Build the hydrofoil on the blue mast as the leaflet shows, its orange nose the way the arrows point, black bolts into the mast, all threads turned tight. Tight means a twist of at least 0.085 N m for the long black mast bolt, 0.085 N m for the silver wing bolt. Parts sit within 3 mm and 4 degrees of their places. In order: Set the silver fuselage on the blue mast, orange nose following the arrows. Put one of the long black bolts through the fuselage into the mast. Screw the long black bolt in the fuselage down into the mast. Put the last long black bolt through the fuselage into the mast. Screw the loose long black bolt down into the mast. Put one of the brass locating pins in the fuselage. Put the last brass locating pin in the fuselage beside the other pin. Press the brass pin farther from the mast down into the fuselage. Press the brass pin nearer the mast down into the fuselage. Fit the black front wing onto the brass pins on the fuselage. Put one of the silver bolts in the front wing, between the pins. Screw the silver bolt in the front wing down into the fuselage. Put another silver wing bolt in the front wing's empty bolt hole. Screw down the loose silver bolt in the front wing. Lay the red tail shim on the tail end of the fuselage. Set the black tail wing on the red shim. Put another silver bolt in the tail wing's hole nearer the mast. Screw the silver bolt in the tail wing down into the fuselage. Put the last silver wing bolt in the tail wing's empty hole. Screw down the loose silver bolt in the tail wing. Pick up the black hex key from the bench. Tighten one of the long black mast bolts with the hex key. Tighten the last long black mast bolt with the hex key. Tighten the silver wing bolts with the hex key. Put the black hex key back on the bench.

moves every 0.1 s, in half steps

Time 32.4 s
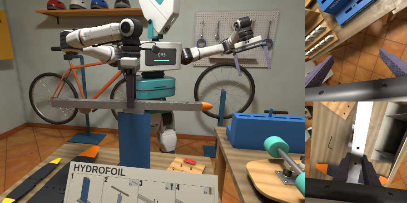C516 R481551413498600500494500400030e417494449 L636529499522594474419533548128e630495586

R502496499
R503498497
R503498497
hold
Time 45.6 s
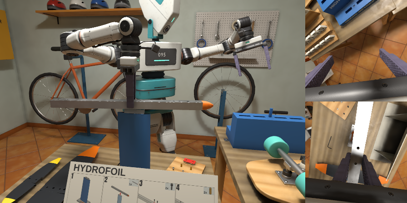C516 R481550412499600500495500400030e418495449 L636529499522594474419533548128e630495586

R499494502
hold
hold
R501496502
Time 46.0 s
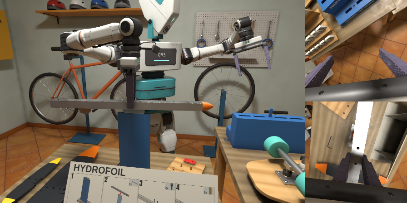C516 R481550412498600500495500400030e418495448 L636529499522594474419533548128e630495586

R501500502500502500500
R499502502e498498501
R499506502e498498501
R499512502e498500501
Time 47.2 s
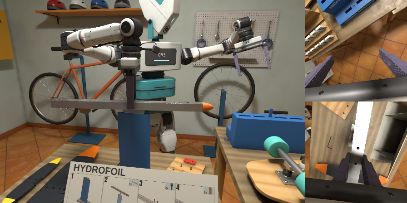C516 R481551412498600500494500400030e418495448 L636529499522594474419533548128e630495586

hold
R499496502
hold
R499498502
hold
R499500502
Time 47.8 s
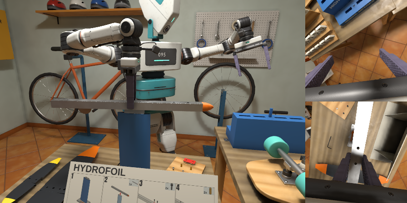C516 R481551412498600500494499400030e418495449 L636529499522594474419533548128e630495586

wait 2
R500500500
R498498499
R498498501
R497498503500502500500
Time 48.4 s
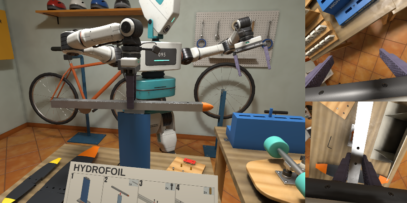C516 R481551412498600500494500400030e418495449 L636529500522594474419533548128e630495586

hold
R499498502
R501498502
R503498503
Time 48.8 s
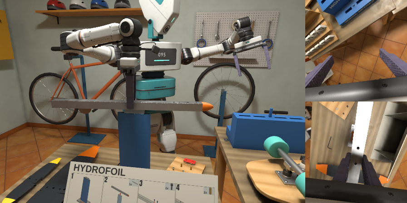C516 R481551412498600500493499400030e418495449 L636529499522594474419533548128e630495586

R504498501
R506498500
R505496497
R505498495
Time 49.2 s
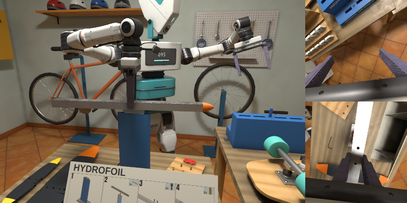C516 R481551412498600500493500400030e418495448 L636529500522594474419533548128e630495586

hold
R499496496
R497496497
R494496498
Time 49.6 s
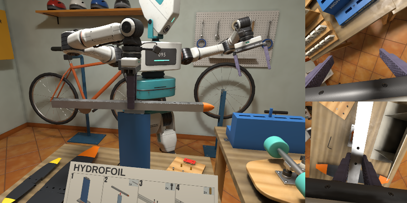C516 R482551412498600500493500400030e419495448 L636529500522594474419533548128e630495586

R494498500
R493498502
R493498504
R496498505 L500500500
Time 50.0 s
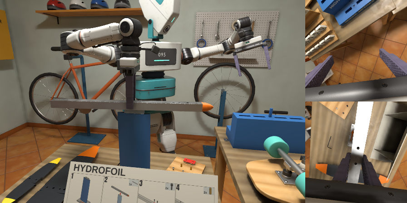C516 R481551412498600500493500400030e418495449 L636529499522594474419533548128e630495586

R498498506
R502498507
R505498505
R505498505
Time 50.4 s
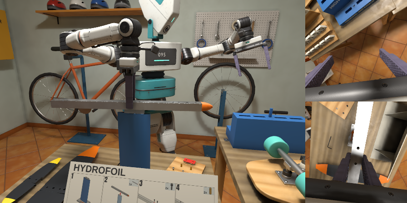C516 R481551413498600499493499400030e417495449 L636529499522594474419533548128e630495586

R507498506
R508498502
R508498500
hold
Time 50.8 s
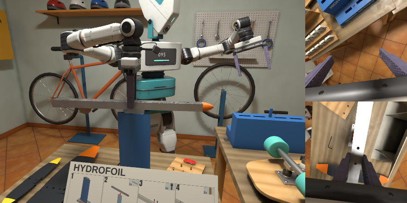C516 R482551413497600500493500400030e418495448 L636529499522594474419533548128e630495586

R503498497
hold
R504498495
R504498495
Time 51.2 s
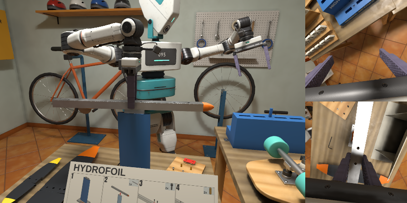C516 R482551413497600500493500400030e419495448 L636529500522594474419533548128e630495586

R502496494
R500498494
hold
R499498498
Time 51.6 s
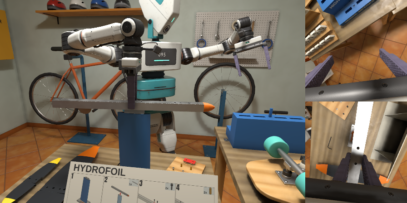C516 R482551412497600500493500400030e419495448 L636529500522594474419533548128e630495586

R496498499
R497498497
R495498496
R494498498
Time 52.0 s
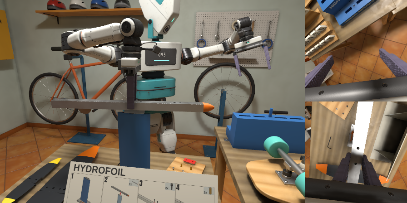C516 R482551411498600500493500400030e419495448 L636529499522594474419533548128e630495586

hold
R496498501
hold
R495498503
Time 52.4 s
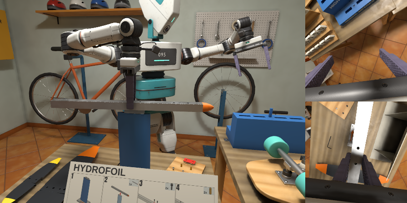C516 R481551411498600500493500400030e418495448 L636529499522594474419533548128e630495586

R495498503
hold
R497498503
R497498503
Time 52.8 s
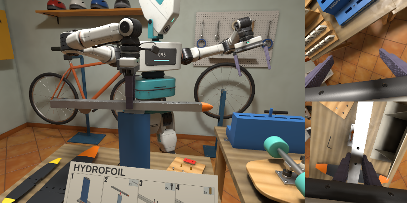C516 R480551412498600500493500400030e418495449 L636529499522594474419533548128e630495586

R498498506
hold
R499498504
R501498504
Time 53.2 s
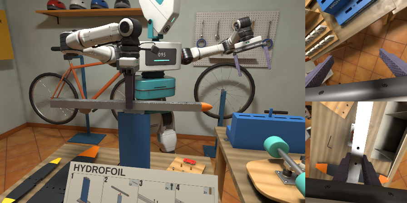C516 R480551412498600500493500400030e417495449 L636529499522594474419533548128e630495586

R502498507
hold
R503498505
R505496505
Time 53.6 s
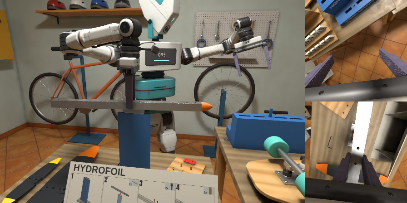C516 R480551413498600499493499400030e417495449 L636529499522594474419533548128e630495586

R505498504
R506498502
R506496502
hold
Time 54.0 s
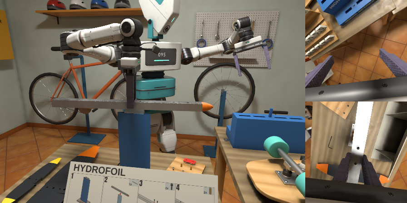C516 R481551413497600500493500400030e418495449 L636529499522594474419533548128e630495586

R504498499
R505498497
hold
hold
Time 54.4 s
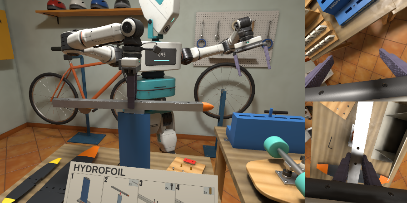C516 R482551413497600500493500400030e418495448 L636529499522594474419533548128e630495586

hold
R502498499
R503498497
R504498495
R503498497
R503498497
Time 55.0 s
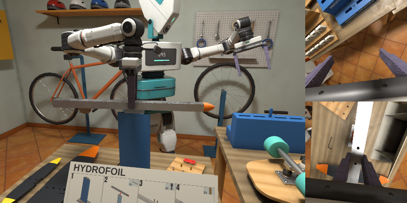C516 R482551412497600500493500400030e419495448 L636529499522594474419533548128e630495586

hold
R501498498
R499498496
hold
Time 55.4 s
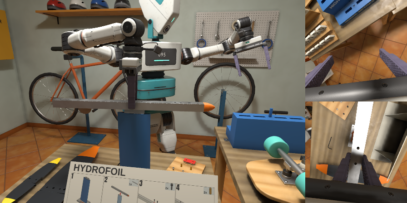C516 R482551412497600500493500400030e419495448 L636529500522594474419533548128e630495586

R499498496
R497498497
R497498497
R497498497
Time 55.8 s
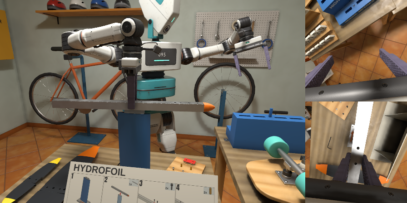C516 R482551411498600500493500400030e419495448 L636529499522594474419533548128e630495586

R496498499
R496498499
R494498498
hold
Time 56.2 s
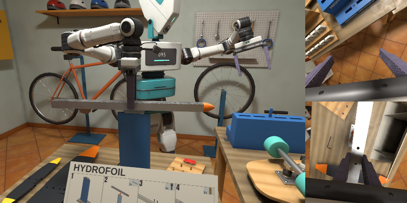C516 R481551411498600500493500400030e419495448 L636529499522594474419533548128e630495586

R496498501
hold
R497500503
R495498503
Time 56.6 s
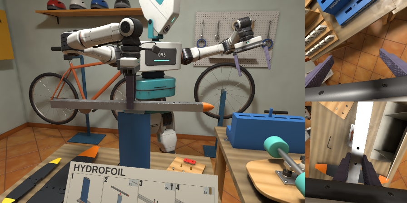C516 R481551411498600500493500400030e418495448 L636529499522594474419533548128e630495586

hold
R497498503
R497498503
R497498503
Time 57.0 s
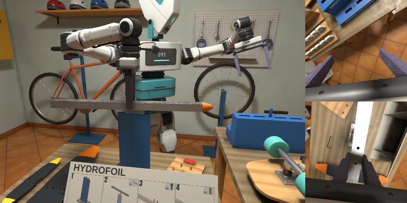C516 R481551411498600500493500400030e418495448 L636529499522594474419533548128e630495586

R497498503
R498498506
hold
R499498504
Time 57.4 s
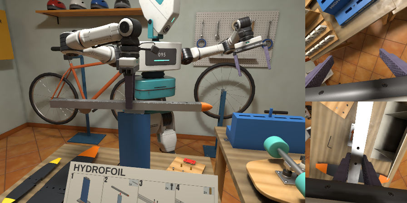C516 R480551412498600500493500400030e417495449 L636529499522594474419533548128e630495586

R501498504
R500498506
R502498507
hold
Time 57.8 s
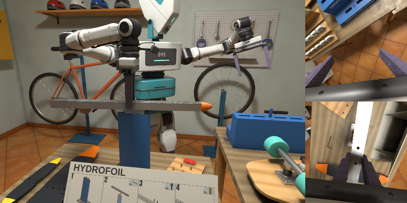C516 R480551413498600499493499400030e417495449 L636529499522594474419533548128e630495586

R503496503
R505498504
hold
R505498504
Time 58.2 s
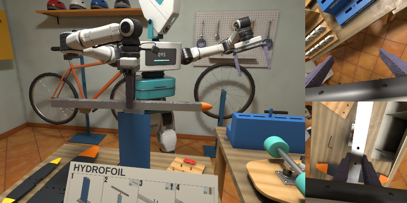C516 R481551413497600500493499400030e417495449 L636529499522594474419533548128e630495586

hold
R506496502
hold
R504498501
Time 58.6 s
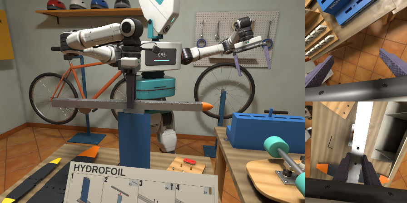C516 R481551413497600500493500400030e418495448 L636529499522594474419533548128e630495586

R504498501
R504498499
hold
R503498497
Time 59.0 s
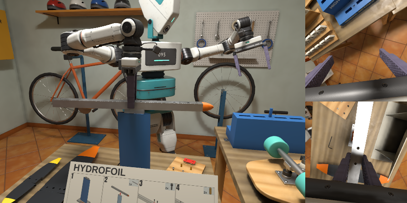C516 R482551413497600500493500400030e418495448 L636529499522594474419533548128e630495586

R505498497
hold
R503496497
hold
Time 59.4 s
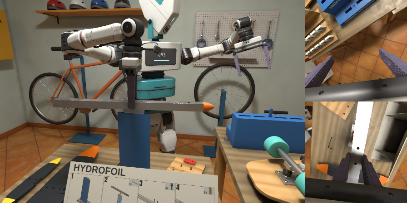C516 R482551413497600500493500400030e419495448 L636529499522594474419533548128e630495586

R503498497
R501498498
hold
R501498496
R500498494
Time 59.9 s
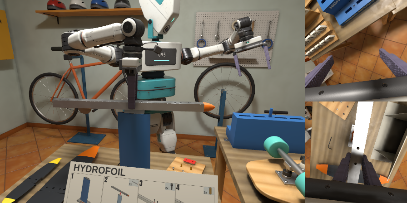C516 R482551412497600500493500400030e419495448 L636529500522594474419533548128e630495586

hold
R499498498
R497498497
hold
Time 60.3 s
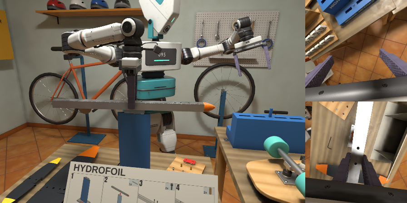C516 R482551411498600500493500400030e419495448 L636529500522594474419533548128e630495586

R497500497
R496498499
R494498498
hold
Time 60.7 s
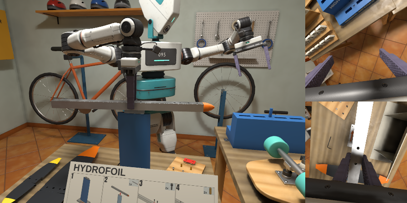C516 R482551411498600500493500400030e419495448 L636529499522594474419533548128e630495586

R496500501
R495498503
hold
R495498505
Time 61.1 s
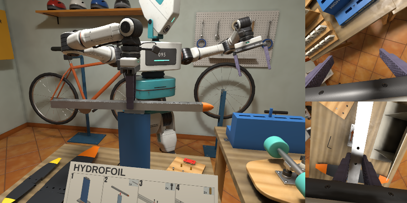C516 R481551411498600500493500400030e418495448 L636529499522594474419533548128e630495586

R496498505
R498498506
R501498504
R505498505
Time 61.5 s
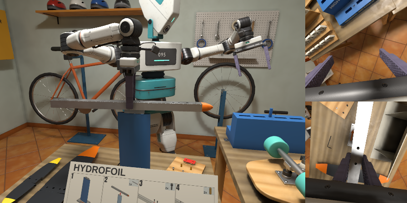C516 R481551412497600500493500400030e418495448 L636529499522594474419533548128e630495586

R507498506
R505498504501502498500
R504496501
R504498499502500501500
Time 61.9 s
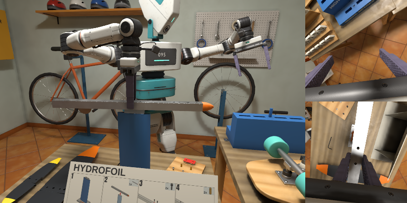C516 R481551412498600500492500400030e418496448 L636529499522594474419533548128e630495586

R502498499500494500500
R502498499500492500500
R502498499500498500500
R505498497500506500500
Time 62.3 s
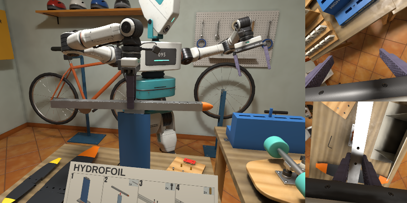C516 R481551412497600500494500400030e418496448 L636529499522594474419533548128e630495586

R503498497498508499500
R503496497498502499500
R501498498500494500500
R498498499500492500500
